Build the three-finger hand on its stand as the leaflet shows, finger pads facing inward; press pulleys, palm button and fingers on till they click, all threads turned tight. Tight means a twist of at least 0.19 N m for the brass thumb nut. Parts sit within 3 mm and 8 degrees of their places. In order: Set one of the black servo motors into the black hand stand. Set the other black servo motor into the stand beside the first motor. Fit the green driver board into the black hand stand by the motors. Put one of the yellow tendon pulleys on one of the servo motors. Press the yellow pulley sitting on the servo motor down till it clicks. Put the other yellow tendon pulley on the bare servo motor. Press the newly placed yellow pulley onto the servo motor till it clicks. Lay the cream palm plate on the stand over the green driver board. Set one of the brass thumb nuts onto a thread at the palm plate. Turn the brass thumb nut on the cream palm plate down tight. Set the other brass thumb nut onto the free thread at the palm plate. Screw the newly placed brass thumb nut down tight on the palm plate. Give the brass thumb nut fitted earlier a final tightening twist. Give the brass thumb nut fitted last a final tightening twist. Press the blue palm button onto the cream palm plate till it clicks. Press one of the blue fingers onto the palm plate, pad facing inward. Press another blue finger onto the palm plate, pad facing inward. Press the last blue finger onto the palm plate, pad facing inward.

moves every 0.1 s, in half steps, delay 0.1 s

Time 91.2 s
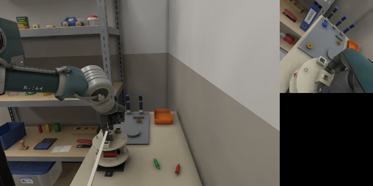C518 R468575375502600501507499600016t516525624i515566626m507545563r490543556l478541551e409503301

R496494501t500498500
R496486501i500503500m500499505r500498504l500500503
R497476504m500498507l500499503
R492460517500498500500m500498507r500498507l501498506
R485448534500496502500m500500506r500500504
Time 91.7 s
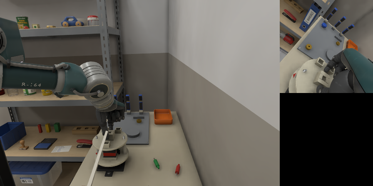C518 R468573375502600501507499600020t516522624i515571626m507544566r490542558l478541553e408502300

R473454565500492500500t499500500r500500502l500500503
R463472592500490500500m500500503r500500502l500500502
R457494603500488502500e545532526
R460516601500486502500r500500502e554536536
R464548586500486500500r500500502l500500501
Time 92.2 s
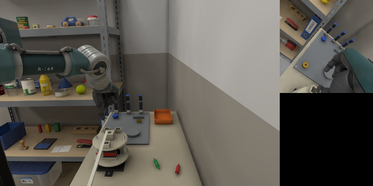C518 R462564390501600501501499600020t515522624i515572626m507543574r490541564l478539558e415506304

R471576567500486500500
R480592542500488502500
R489594521500490500500
R495584507
R496566501500496500500
